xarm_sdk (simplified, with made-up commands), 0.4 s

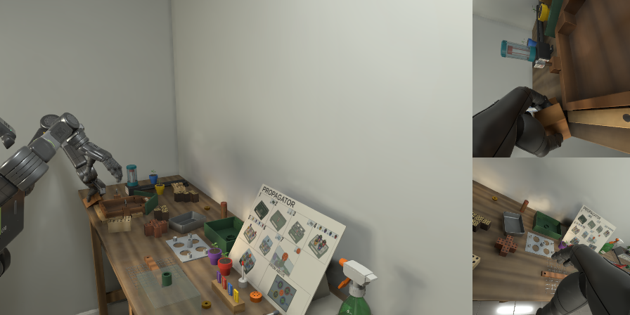R 436 21 284, 0 0 -100, 100 0 0, 96, tips 15 -12 123, 21 106 124, 4 106 125, -13 107 122, -28 104 102. L 265 471 49, -48 31 -82, -54 -84 0, 24, tips 15 -25 125, 24 -64 126, 7 -64 126, -10 -41 64, -22 -39 58. Base. Camera 803 -1408 713, 8 97 -25, 100 -8 -1
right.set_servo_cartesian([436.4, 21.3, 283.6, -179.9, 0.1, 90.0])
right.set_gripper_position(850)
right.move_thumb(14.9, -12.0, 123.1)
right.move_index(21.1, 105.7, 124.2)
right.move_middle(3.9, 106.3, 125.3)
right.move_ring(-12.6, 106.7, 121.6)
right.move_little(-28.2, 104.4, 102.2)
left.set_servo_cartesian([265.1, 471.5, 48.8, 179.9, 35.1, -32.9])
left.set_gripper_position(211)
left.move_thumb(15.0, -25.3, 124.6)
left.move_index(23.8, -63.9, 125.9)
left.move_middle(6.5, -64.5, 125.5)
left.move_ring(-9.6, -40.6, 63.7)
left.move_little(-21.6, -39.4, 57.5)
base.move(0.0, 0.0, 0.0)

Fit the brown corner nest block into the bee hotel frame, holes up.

right.set_servo_cartesian([436.5, 21.2, 283.6, -179.8, 0.1, 90.0])
left.set_servo_cartesian([271.8, 485.4, 82.3, 180.0, 23.4, -30.2])
left.set_gripper_position(78)
left.move_thumb(17.0, -46.5, 118.3)
left.move_index(21.8, -51.4, 121.8)
left.move_middle(5.8, -54.9, 121.5)
left.move_ring(-9.6, -40.6, 59.5)
left.move_little(-20.7, -40.4, 54.7)
